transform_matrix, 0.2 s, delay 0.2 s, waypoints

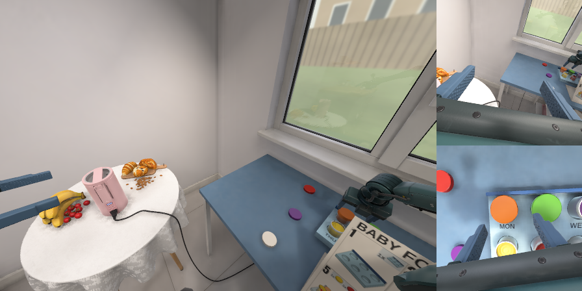R 367 -599 873, 20 -26 -94, -81 -59 -1, 77. L 417 322 1135, 62 -76 -19, -78 -63 -1, 110. Base. Camera 118 -16 1388, 84 -16 -51, -18 -98 0
right matrix: 0.554 -0.807 0.204 0.367 -0.763 -0.590 -0.264 -0.599 0.333 -0.009 -0.943 0.873; gripper: 0.077
left matrix: 0.111 -0.777 0.619 0.417 -0.151 -0.629 -0.763 0.322 0.982 -0.009 -0.187 1.135; gripper: 0.110
base: 0.000 0.000 0.000

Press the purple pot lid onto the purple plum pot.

right matrix: 0.556 -0.806 0.205 0.367 -0.761 -0.592 -0.265 -0.600 0.335 -0.009 -0.942 0.872
left matrix: 0.111 -0.777 0.619 0.417 -0.151 -0.629 -0.762 0.322 0.982 -0.009 -0.187 1.134
base: 0.001 0.000 0.004
